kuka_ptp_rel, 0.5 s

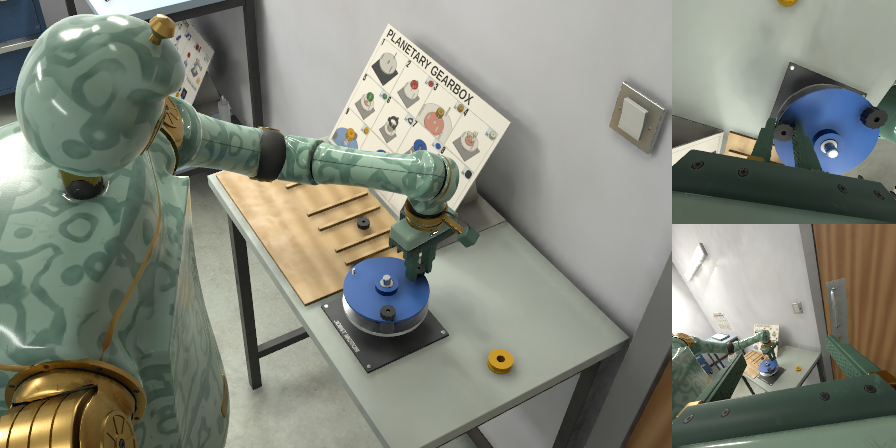R joints 21 60 22 107 -73 87 -64, 414 -332 1318, 39 92 -7, 92 -39 -6, 110. L joints 38 39 -35 94 94 -126 -163, 467 302 907, 0 0 -100, -84 -54 0, 24. Torso joints 397. Base. Camera 256 -589 1867, 5 73 -69, 100 -7 0

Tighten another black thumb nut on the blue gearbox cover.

L: PTP_REL {A1 0.27, A2 0.11, A3 -0.52, A4 0.06, A5 -0.03, A6 0.05, A7 4.78}
L: GRIP(34.3)
